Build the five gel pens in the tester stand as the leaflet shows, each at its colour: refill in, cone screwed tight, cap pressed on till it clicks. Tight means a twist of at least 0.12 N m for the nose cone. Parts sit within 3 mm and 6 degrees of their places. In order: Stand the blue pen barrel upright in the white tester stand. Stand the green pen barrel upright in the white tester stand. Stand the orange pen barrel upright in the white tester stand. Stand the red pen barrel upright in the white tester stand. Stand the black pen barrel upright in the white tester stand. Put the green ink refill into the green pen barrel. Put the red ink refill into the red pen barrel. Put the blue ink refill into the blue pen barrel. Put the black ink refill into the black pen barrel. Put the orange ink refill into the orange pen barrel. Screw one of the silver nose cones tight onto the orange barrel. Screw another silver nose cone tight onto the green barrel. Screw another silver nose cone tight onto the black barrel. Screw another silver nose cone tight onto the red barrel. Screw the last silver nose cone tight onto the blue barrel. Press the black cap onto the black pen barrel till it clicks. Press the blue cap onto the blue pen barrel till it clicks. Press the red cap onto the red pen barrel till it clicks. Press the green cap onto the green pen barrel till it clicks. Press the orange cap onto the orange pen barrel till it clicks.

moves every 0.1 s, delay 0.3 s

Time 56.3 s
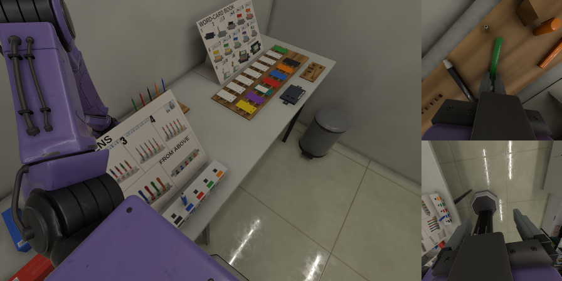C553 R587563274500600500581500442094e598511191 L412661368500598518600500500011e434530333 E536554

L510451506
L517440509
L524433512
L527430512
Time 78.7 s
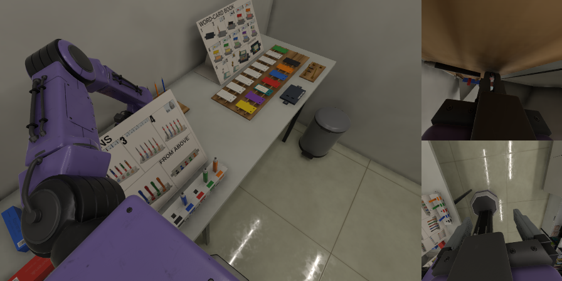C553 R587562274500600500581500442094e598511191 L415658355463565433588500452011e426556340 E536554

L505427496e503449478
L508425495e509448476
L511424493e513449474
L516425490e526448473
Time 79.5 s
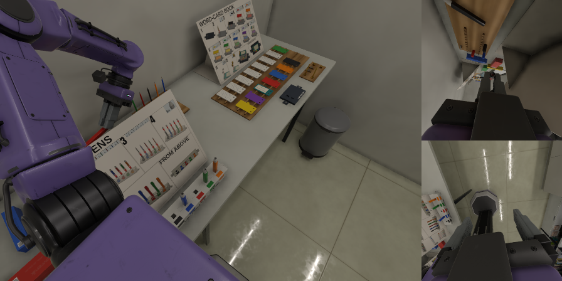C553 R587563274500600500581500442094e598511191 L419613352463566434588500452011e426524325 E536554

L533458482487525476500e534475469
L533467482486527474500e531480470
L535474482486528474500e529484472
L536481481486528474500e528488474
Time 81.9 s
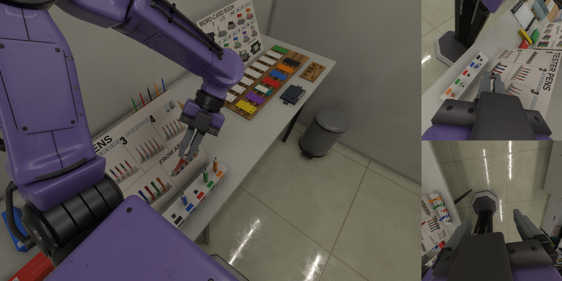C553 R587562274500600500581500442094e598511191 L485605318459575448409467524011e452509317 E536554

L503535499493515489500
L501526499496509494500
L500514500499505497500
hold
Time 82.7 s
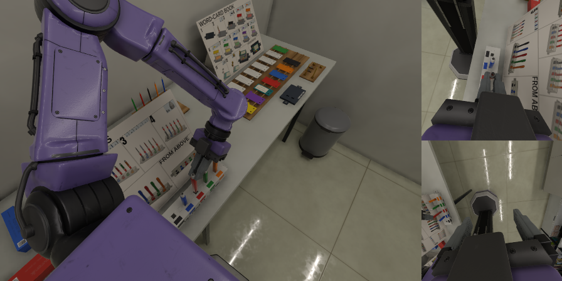C553 R587562274500600500581500442094e598511191 L489627317459577451423499564011e453526333 E536554

L500503501499499500500
L500505501
L500506501
L500506500
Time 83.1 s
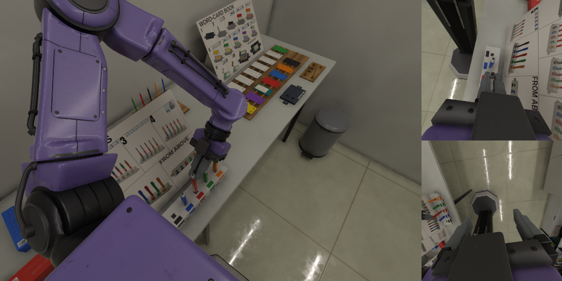C553 R587562274500600500581500442094e598511191 L489628317459577451423499564011e453525333 E536554

L500506500
L500506500
L500506500
L500506500
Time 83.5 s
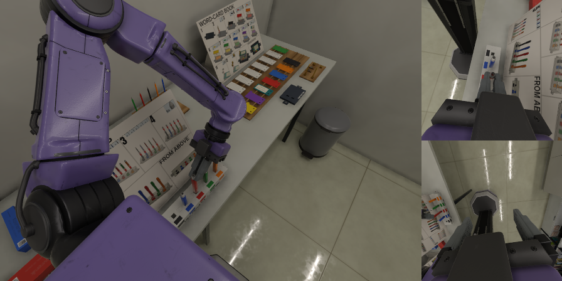C553 R587562274500600500581500442094e598511191 L489630317460577450422500563011e454527334 E536554

L500506500
L500506500
L500506500
L500506500
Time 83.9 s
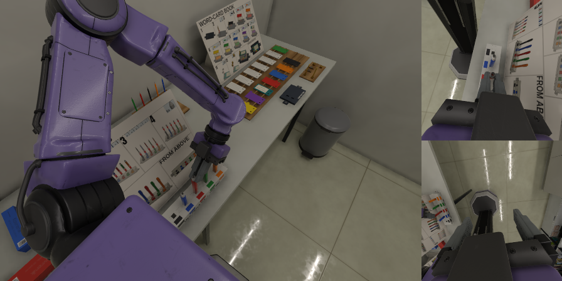C553 R587562274500600500581500442094e598511191 L489632317460577450422500563011e455528335 E536554

L500506500
L500506500
L500506500
L500506500
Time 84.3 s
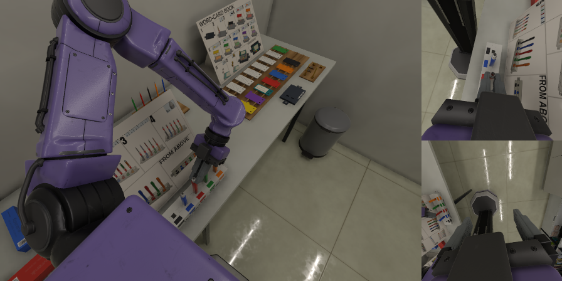C553 R587562274500600500581500442094e598511191 L489634317459577450422500563011e456530336 E536554

L500506500
L500505500
hold
hold
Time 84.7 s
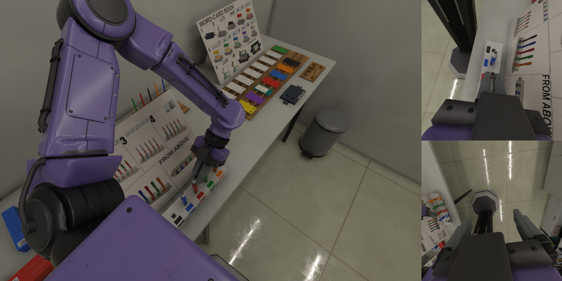C553 R587562274500600500581500442094e598511191 L489637317460577450422500563011e456531337 E536554

hold
L500500500500500500517
hold
hold
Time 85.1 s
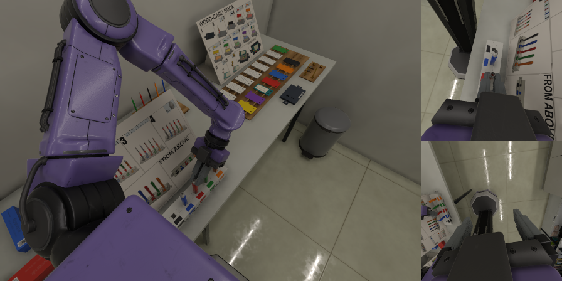C553 R587562274500600500581500442094e598511191 L489638317459577450422500563011e457532337 E536554

hold
L500498499
L500485499
L500470501501499500500
L497455510506491504500
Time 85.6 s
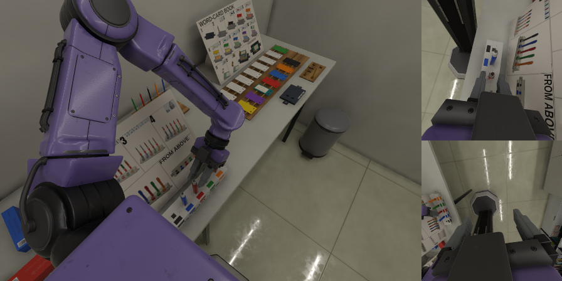C553 R587562274500600500581500442094e598511191 L489638317459577450422500563028e457532337 E536554

L494447520512481509500
L491444528517474513500
L489445531519470515500
L486448532519468515500
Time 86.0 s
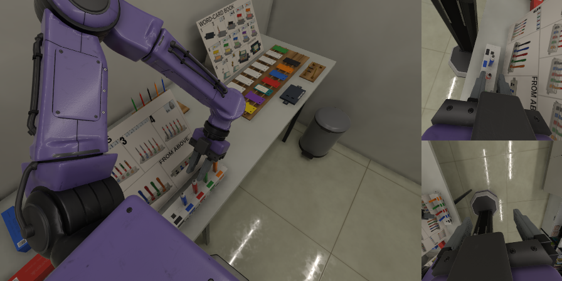C553 R587563274500600500581500442094e598511191 L488626319461578451419495558028e453526333 E536554

L484451532518467515500e500469460
L481455532518467514500
L479459531518467514500
L477463531518467513500
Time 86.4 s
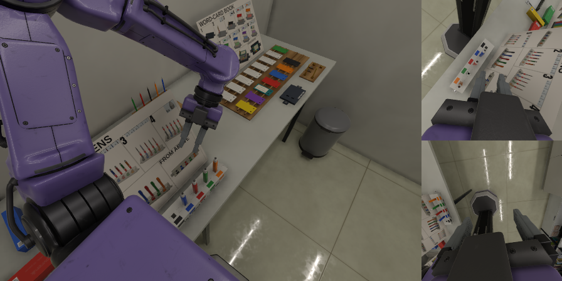C553 R587562274500600500581500442094e598511191 L484606330465582456406471520028e448512320 E536554

L474466531517466513500
L472470531517466512500
L469474530516465512500e518491479
L466478529516465511500e519493483
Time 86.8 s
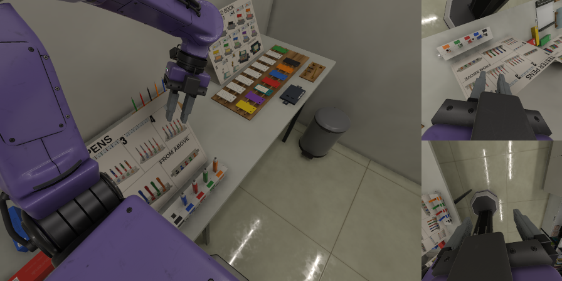C553 R587563274500600500581500442094e598511191 L477592341469587461414457473028e449503307 E536554

L464483528516465510500e524496487
L462489527515465510500e531499492
L460494526515464509500e541503498
L459500524514464509500e544508505
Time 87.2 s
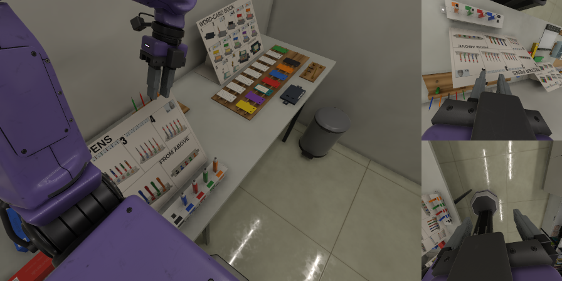C553 R587562274500600500581500442094e598511191 L465582352473590466443456431028e453500299 E536554

L459504523514464508500e535511511
L459510520514464508500e520511516
L459515518514463507500e507509518
L459520515513463506500e500509520
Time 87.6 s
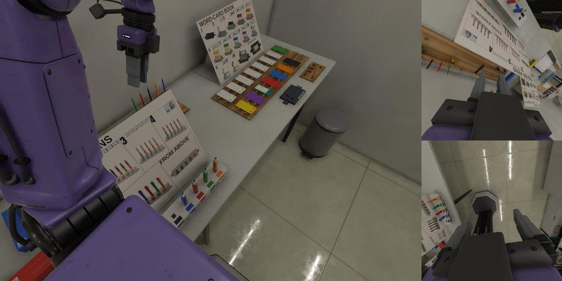C553 R587562274500600500581500442094e598511191 L450581361478593471485467407028e466500298 E536554

L459524513512462506500
L461528511512462505500
L463531509511462505500
L464534506511462504500
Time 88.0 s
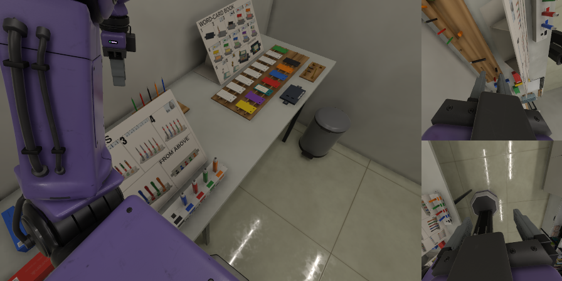C553 R587562274500600500581500442094e598511191 L436586368483596477532484407028e470504304 E536554

L465536505510462503500
L466539503510462503500e491515525
L467541501509462502500
L469543499509461501500
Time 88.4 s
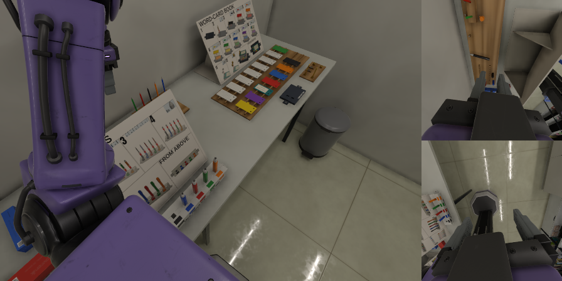C553 R587562274500600500581500442094e597511191 L422597371487598483573498432028e468508313 E536554

L470545498508461501500
L471548496508461500500
L471551495507461500500
L472553494507461499500
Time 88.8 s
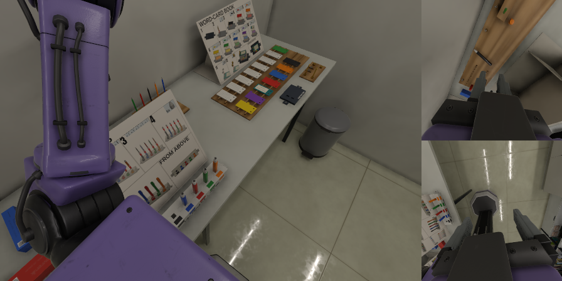C553 R587563274500600500581500442094e598511191 L410612371492599489597505475028e463514322 E536554

L474554492506462498500
L477552491506465498500
L480549491505470498500
L485542492503478499500
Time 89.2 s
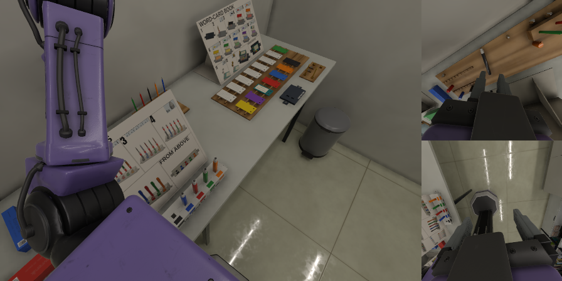C553 R587563274500600500581500442094e598511191 L400630370496600495597505524028e454522330 E536554

L490535494502485499500
L496522497
L499511498
L500502499501499500500
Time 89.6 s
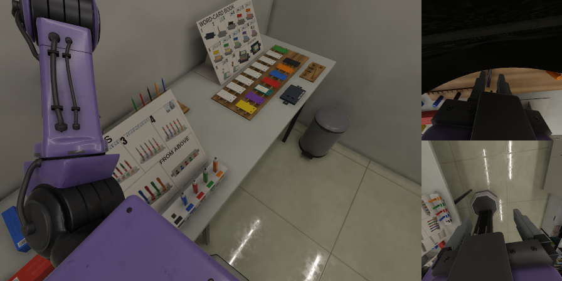C553 R587562274500600500581500442094e598511191 L393646367500600499583501556028e444531336 E536554

L500500499
hold
L501502500
L501509499
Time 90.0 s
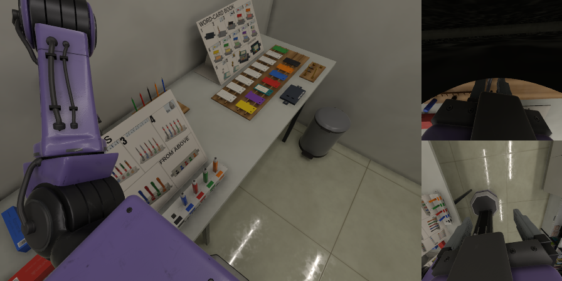C553 R587563274500600500581500442094e598511191 L392650367500600500580500560028e441534337 E536554

L502518498499500500500e498512506
L501524498e496516507
L501525499e495517507
L500520500
